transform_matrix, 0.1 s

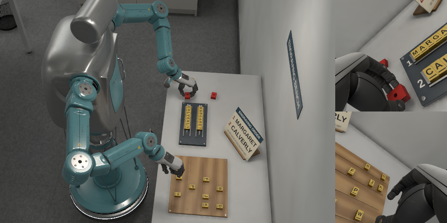R 407 -371 977, 0 0 -100, 97 -24 0, 21, tips 15 22 124, 15 72 126, 6 43 74. L 442 180 847, 2 0 -100, -99 -13 -2, 21, tips 15 -29 124, 24 -65 125, 6 -65 125. Base. Camera 458 -1265 2446, -5 64 -77, 100 8 0
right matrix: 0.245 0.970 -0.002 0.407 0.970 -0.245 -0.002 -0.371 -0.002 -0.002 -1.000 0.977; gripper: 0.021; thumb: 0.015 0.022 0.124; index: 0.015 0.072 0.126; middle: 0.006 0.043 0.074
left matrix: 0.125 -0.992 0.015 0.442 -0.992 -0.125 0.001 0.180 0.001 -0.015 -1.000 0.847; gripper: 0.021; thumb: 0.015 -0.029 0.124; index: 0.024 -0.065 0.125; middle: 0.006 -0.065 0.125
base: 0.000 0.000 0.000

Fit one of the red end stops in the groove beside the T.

right matrix: 0.245 0.970 -0.002 0.407 0.970 -0.245 -0.001 -0.371 -0.002 -0.002 -1.000 0.976; index: 0.015 0.071 0.125
left matrix: 0.099 -0.995 0.015 0.456 -0.995 -0.099 0.001 0.131 0.001 -0.015 -1.000 0.859; gripper: 0.006; thumb: 0.016 -0.042 0.120; index: 0.023 -0.057 0.123; middle: 0.005 -0.059 0.122
